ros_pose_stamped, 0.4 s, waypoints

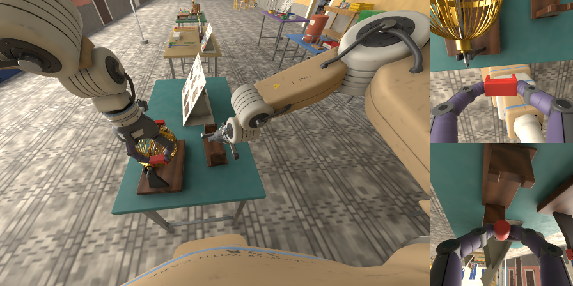R 494 -90 163, 63 12 -77, -20 98 -1, 16, tips 0 -16 146, 0 17 146. L 351 112 260, -1 -11 -99, -6 -99 12, 36, tips 0 26 145, 0 -26 146. Base. Camera 99 -10 593, 64 -10 -76, -16 -99 0
right_pose: {position: {x: 0.4936, y: -0.0905, z: 0.1635}, orientation: {x: -0.095, y: 0.935, z: 0.031, w: 0.340}}
right_gripper: {position: 0.0159}
right_thumb: {thumb_x: 0.0000, thumb_y: -0.0160, thumb_z: 0.1457}
right_index: {index_x: 0.0000, index_y: 0.0165, index_z: 0.1461}
left_pose: {position: {x: 0.3507, y: 0.1123, z: 0.2598}, orientation: {x: 0.998, y: -0.031, z: -0.003, w: 0.058}}
left_gripper: {position: 0.0360}
left_thumb: {thumb_x: 0.0000, thumb_y: 0.0261, thumb_z: 0.1452}
left_index: {index_x: 0.0000, index_y: -0.0265, index_z: 0.1460}
base: {forward: 0.0000, left: 0.0000, turn_left: 0.000}

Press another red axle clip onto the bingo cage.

right_pose: {position: {x: 0.4937, y: -0.0909, z: 0.1636}, orientation: {x: -0.094, y: 0.935, z: 0.032, w: 0.341}}
right_gripper: {position: 0.0009}
right_thumb: {thumb_x: 0.0000, thumb_y: -0.0031, thumb_z: 0.1403}
right_index: {index_x: 0.0000, index_y: -0.0035, index_z: 0.1379}
left_pose: {position: {x: 0.3508, y: 0.1119, z: 0.2599}, orientation: {x: 0.998, y: -0.032, z: -0.003, w: 0.057}}
left_gripper: {position: 0.0211}
left_thumb: {thumb_x: 0.0000, thumb_y: -0.0027, thumb_z: 0.1328}
left_index: {index_x: 0.0000, index_y: 0.0155, index_z: 0.1245}
base: {forward: 0.0114, left: 0.0540, turn_left: -0.043}
